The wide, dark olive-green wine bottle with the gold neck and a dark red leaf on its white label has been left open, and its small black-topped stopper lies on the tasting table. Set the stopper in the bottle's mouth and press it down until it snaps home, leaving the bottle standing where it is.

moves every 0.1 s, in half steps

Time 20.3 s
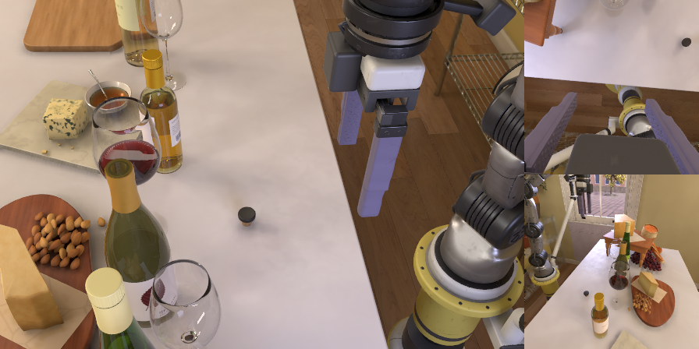C546 R523592344500600500491500600080e577563379

hold
R498506506
R493516514
R487534530501500503500
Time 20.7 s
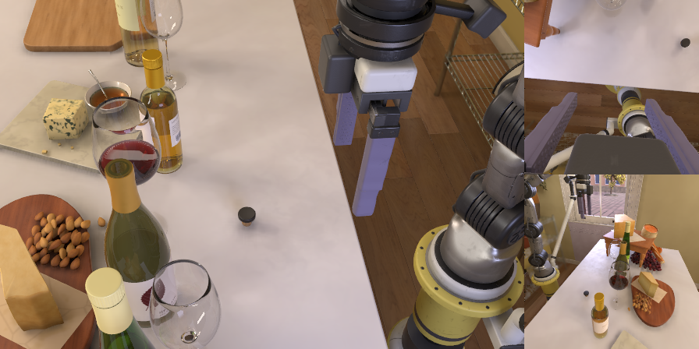C546 R522594345500600500491500600080e578563380

R480552547499500504500
R474562560498500506500
R471568565500500507472
R470570569501500510500
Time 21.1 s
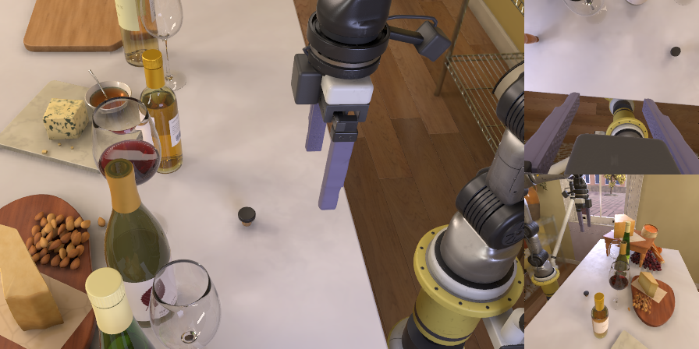C546 R517607357496600499491500600075e585562385

R469570571501500510500
R470570569501500510500
R469570568501500510500
R469572568501500510500
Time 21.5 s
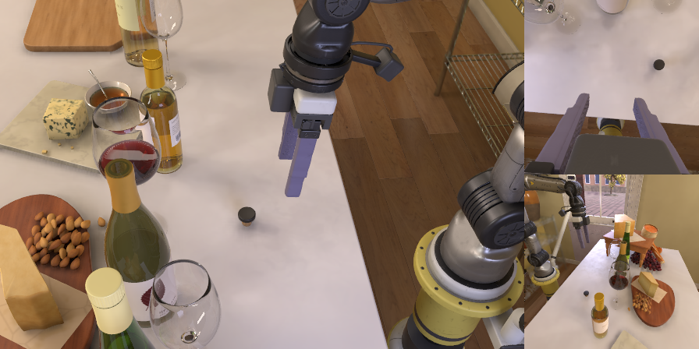C546 R509625375488599499491500600052e589562387

R470572566501500510500
R471574565501500510500
R471576565501500510500
R472576563501500510500
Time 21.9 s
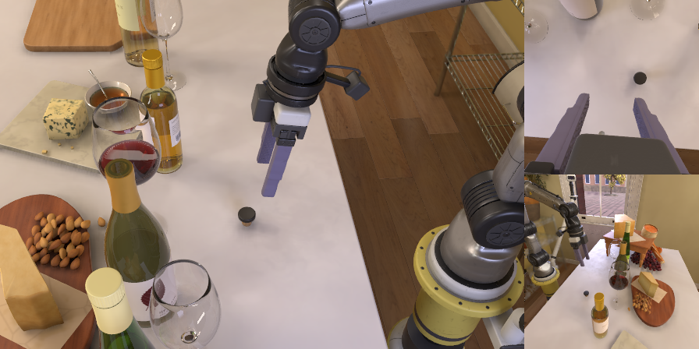C546 R503640387482598498491500600052e586563387

R473580559499500509500
R476584554500500507500
R479588549501500506500
R483582537501500506500
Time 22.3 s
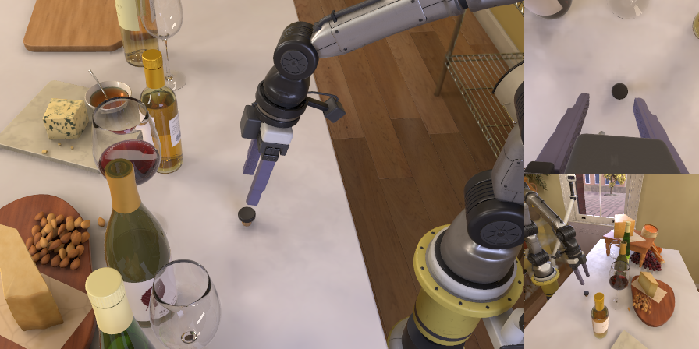C546 R498658400477597497490500600052e577565389

R489574524
R496558514
R497538508
R499518502
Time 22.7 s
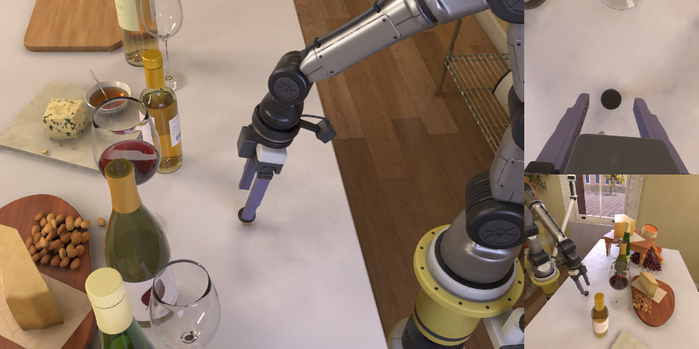C546 R496672404475597498491500600052e569567392

hold
hold
R500502500
R502512501
R503524499
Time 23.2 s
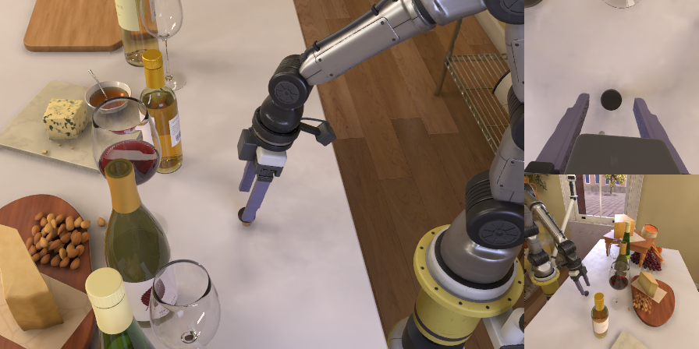C546 R497673403475597498490500600052e568567392

R503530499
R502530501
R500522500
R500512500
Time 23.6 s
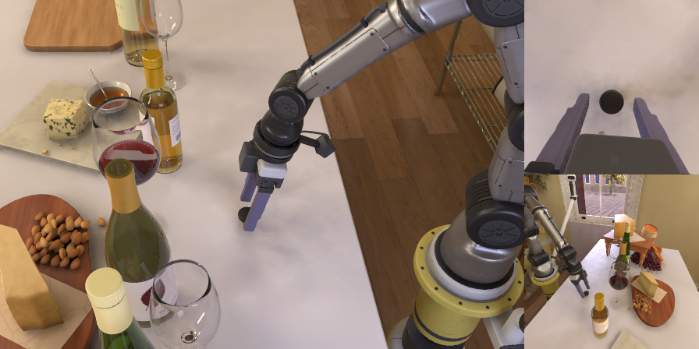C546 R497679404475597498491500600052e564569393

R500506500
hold
hold
R500500500500500500460
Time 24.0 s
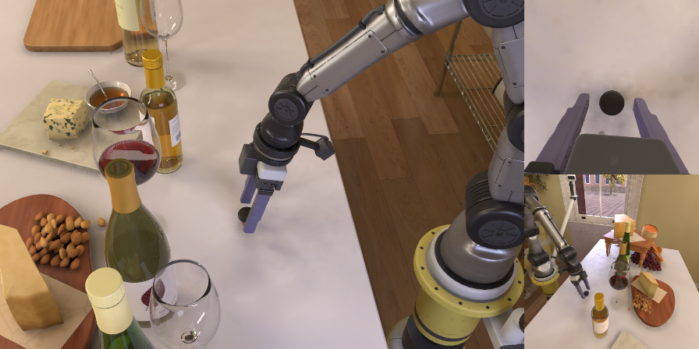C546 R497680403475597498491500600052e564569393

R500500500500500500460
R500500500500500500460
R500500500500500500464
hold
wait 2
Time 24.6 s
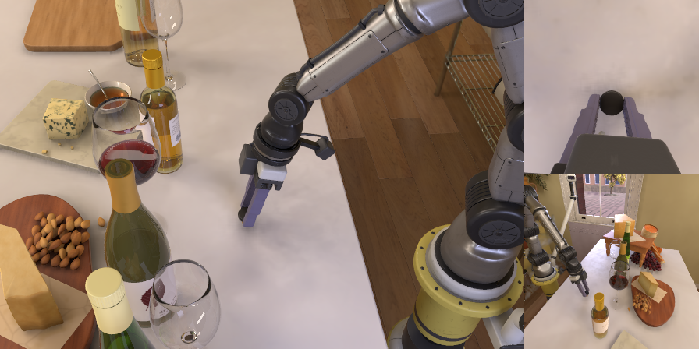C546 R497680403475597498491500600027e564569393

hold
R500484500
R497464498
R491436492
R486412486
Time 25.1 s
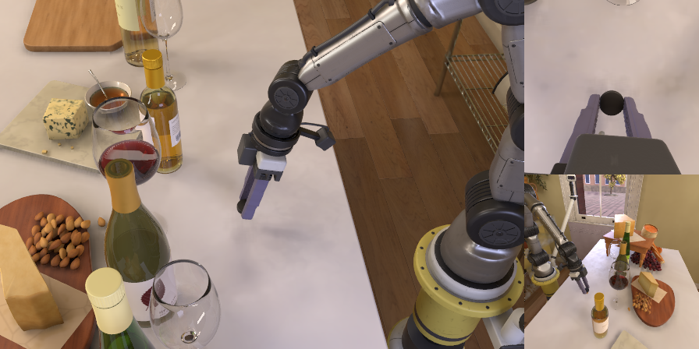C546 R497675403475597498491500600027e568567391

R482400481
R476396474
R472398469
R469400467
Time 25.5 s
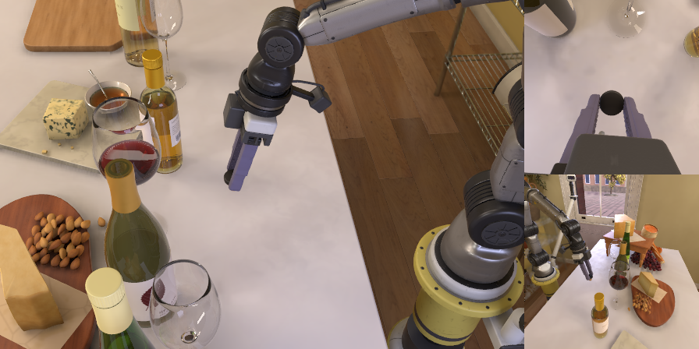C546 R492652398475597498491500600027e575564389

R466402465
R462402463
R460406459
R459408458
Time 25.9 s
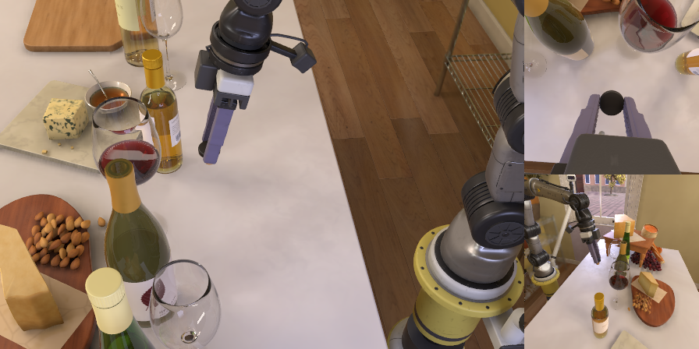C546 R483627389475597498491500600027e571564387

R455412453
R451416450
R446422444
R441430441
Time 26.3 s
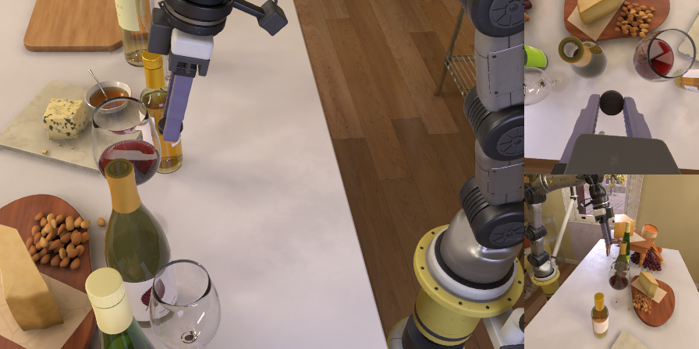C546 R473608378475597498491500600027e558568384

R441452441
R446474444
R459494458
R475506473
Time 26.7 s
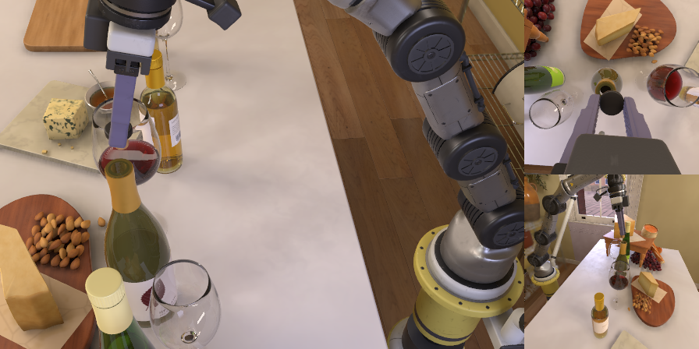C546 R462601366476597498491500600027e539577378

R488506489
hold
hold
hold
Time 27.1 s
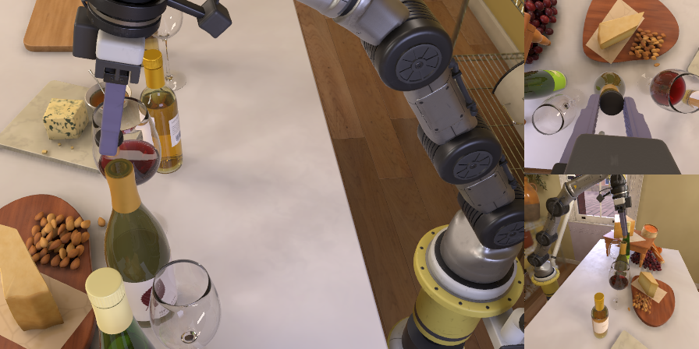C546 R460602365475597498491500600027e537579377

R501506498
R503512499
R503520499
R503524499
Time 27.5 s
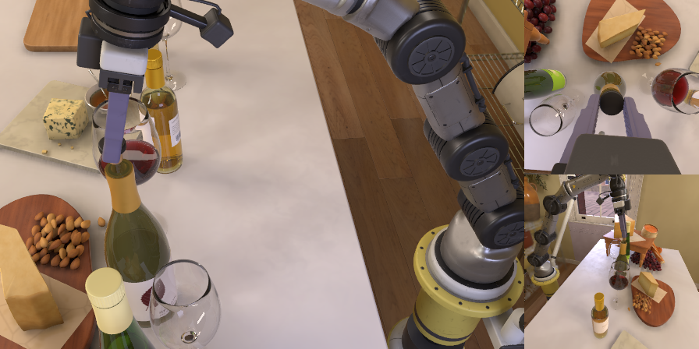C546 R461605365475597498491500600027e540577378

R503524499
R502522501
R500522500
R500522500
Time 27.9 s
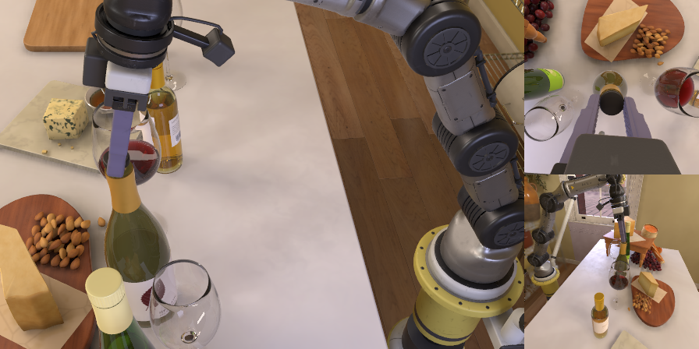C546 R461610365475597498491500600027e544575379

R500518500
R500514500
R500514500
R500518500
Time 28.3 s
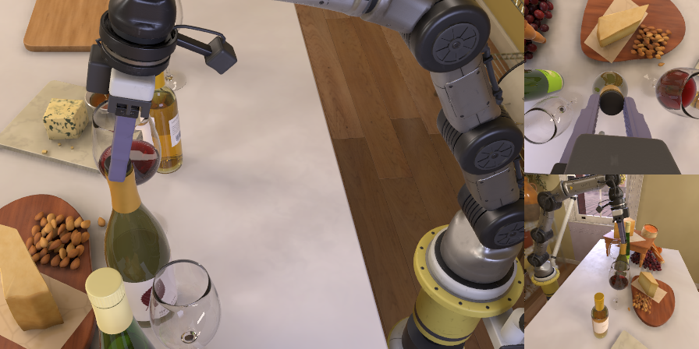C546 R461612365474597497491500600027e546574379

R500522500
R500522500
hold
hold
R500514500
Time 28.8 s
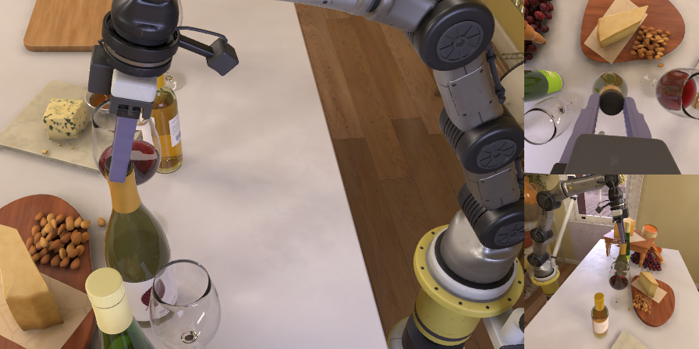C546 R461612365473596497490500600028e546573379

R500506500
R500502500
R500498500
R500496500
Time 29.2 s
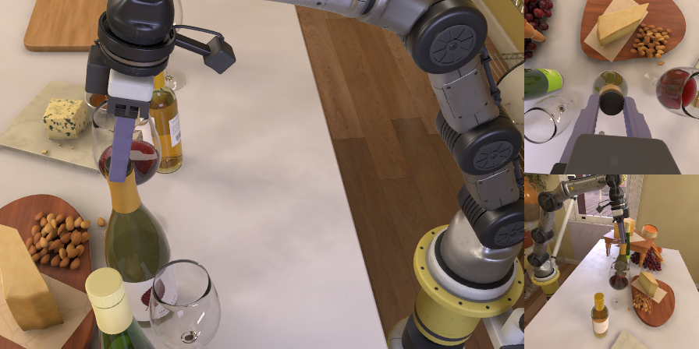C546 R461612365475597498491500600028e545574379

hold
hold
R500496500500500500520
hold
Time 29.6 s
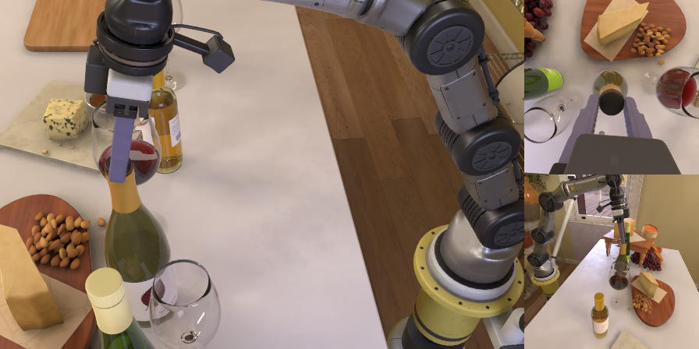C546 R461612365476597498490500600029e544574379

hold
hold
R500496500
R502484501
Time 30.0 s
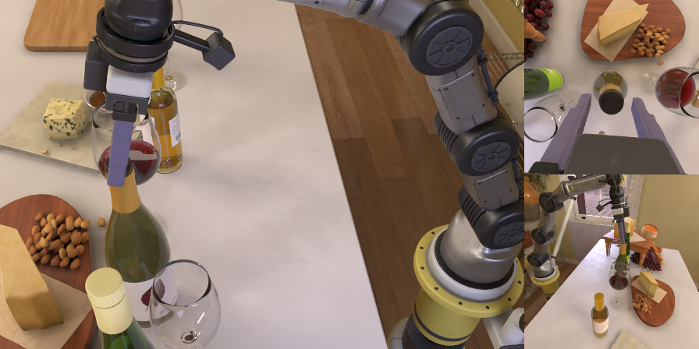C546 R461610365475597498491500600048e544574379

R509468501500500500532
R522448503
R542442506
R563450511
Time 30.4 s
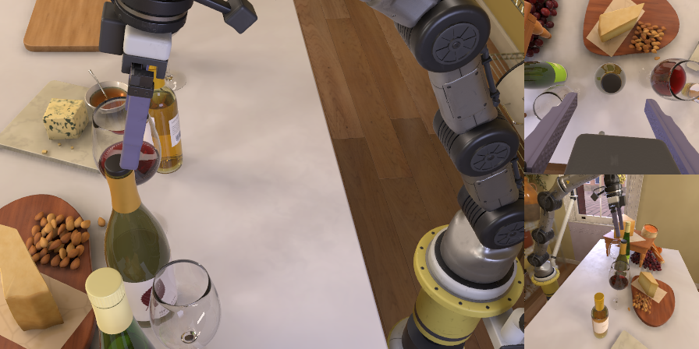C546 R468600366475597498491500600080e546573379

R570466514
R564482512
R549494509
R533498505
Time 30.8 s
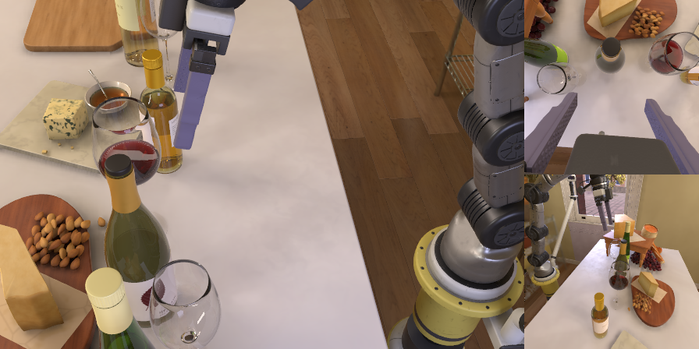C546 R480596368475597498490500600080e560567381

R516500501
R506500502
R502500501
hold
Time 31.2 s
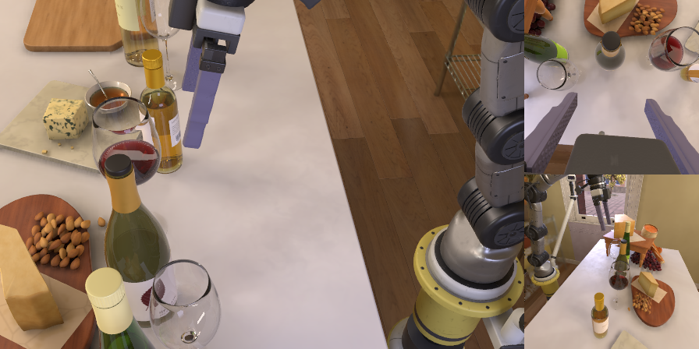C546 R482596368475597498491500600080e562566382

hold
hold
hold
hold
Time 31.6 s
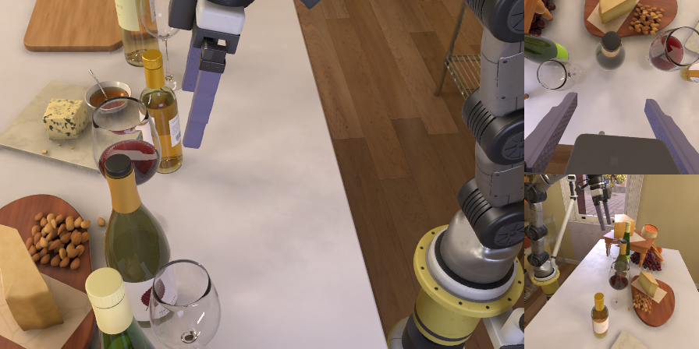C546 R482596368475597498490500600080e562566382

hold
hold
hold
hold
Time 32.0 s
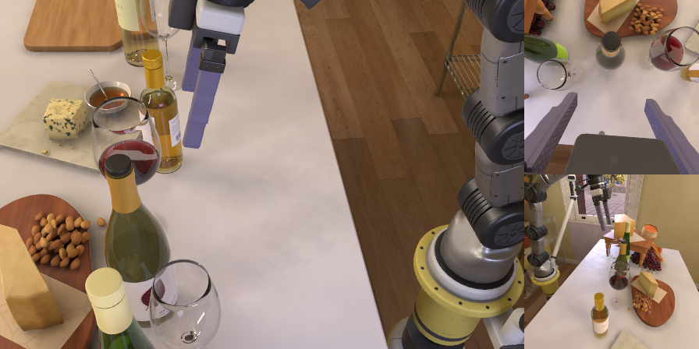C546 R482596368475597498490500600080e562566382

done
